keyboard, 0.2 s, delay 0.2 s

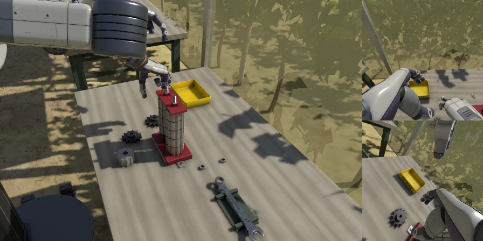R -85 526 859, 3 100 -3, 77 0 64, 70, tips 15 5 124, 24 90 125, 7 90 125, -10 40 66, -22 39 59. L -89 385 961, 36 82 -45, -78 0 -62, 72, tips 15 -3 124, 24 -90 125, 6 -90 125, -10 -40 66, -21 -39 60. Base. Camera 677, 1 61 79, 100 -1 0

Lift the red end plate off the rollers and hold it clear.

R> d15 r32 s32 k1 e5 l1 x11 thumb 0 1 0 index 0 -3 0 middle 0 -3 0
